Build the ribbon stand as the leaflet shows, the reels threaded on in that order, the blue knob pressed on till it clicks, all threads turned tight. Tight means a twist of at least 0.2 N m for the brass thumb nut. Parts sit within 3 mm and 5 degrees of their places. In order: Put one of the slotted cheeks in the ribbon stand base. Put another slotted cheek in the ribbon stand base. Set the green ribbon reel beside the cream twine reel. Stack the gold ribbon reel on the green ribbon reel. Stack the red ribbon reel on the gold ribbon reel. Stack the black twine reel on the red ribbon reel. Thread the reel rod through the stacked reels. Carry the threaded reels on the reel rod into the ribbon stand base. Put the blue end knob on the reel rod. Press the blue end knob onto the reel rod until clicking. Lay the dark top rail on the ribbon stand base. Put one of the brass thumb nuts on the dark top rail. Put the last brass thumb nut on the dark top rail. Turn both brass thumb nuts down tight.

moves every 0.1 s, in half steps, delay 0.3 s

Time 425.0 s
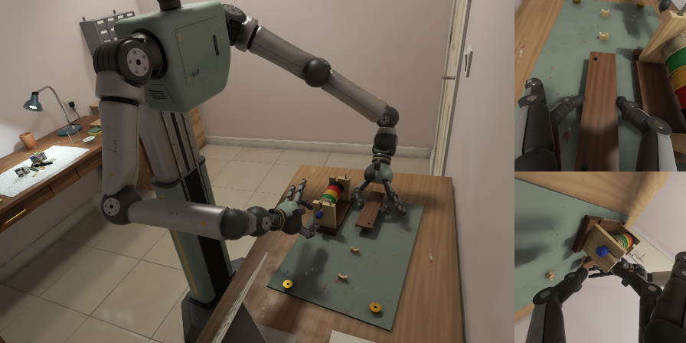C531 R513667448565549558469448579036t500472645i523603629m500527647r477603629e393615416 L565680474465568436412500548043t500532644i523412641m500471646r477405636e536589552

R497500499437452445500 L458404511r500505503
R499500498435452443500 L435422516500502500500r500505503
R497498499434450441500e507486480 L416446520r500505503
R497498502434450441500 L407474523
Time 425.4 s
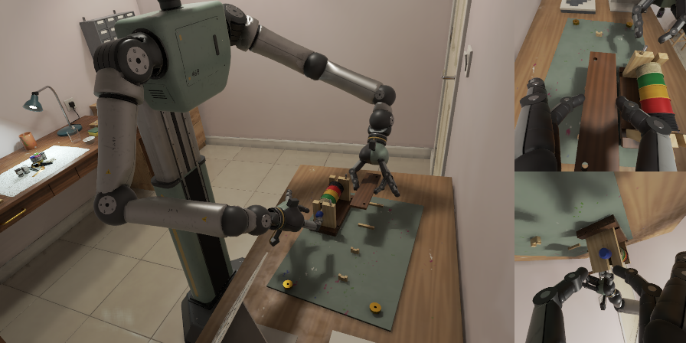C531 R513666448565549558436494577036t500472645i523603629m500527647r477603629e393612412 L561664476465568436412500548043t500532644i523413641m500471646r477411640e536589568

R496500498443458452500 L416496523
R493500488462472479500 L444512515
R486502476476482503500 L471518506
R479504466477484512500
